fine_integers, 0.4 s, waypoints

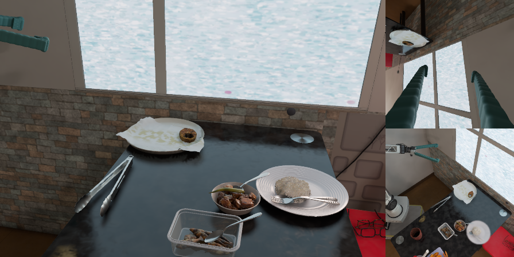R 625 523 1124, 94 19 -28, -14 97 20, 190. Camera 391 -792 1324, 52 75 -41, 83 -56 1
62542,52322,112413,98,18599,2836,19000

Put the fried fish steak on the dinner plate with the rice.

64737,50392,110919,2276,18989,3672,15000
